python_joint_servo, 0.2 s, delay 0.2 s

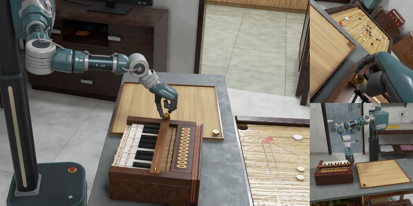R joints 42 82 -48 87 79 -46 8, 537 -498 155, 0 -1 -100, 100 -4 0, 7, tips 1 32 124, 29 64 125, 6 45 69, -10 42 62, -21 41 56. Torso joints 729. Base. Camera 311 -1855 960, 12 86 -49, 99 -12 2
arm.servo_j([0.726, 1.431, -0.843, 1.520, 1.379, -0.808, 0.133])
arm.gripper.move(0.007)
arm.move_thumb(0.001, 0.032, 0.124)
arm.move_index(0.029, 0.064, 0.125)
arm.move_middle(0.006, 0.045, 0.069)
arm.move_ring(-0.010, 0.042, 0.062)
arm.move_little(-0.021, 0.041, 0.056)
torso.move(0.729)
base.move(0.000, 0.000, 0.000)

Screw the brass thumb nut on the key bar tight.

arm.servo_j([0.727, 1.428, -0.843, 1.517, 1.378, -0.810, 0.132])
arm.gripper.move(0.000)
arm.move_thumb(0.013, 0.045, 0.123)
arm.move_index(0.024, 0.050, 0.122)
arm.move_little(-0.022, 0.041, 0.056)
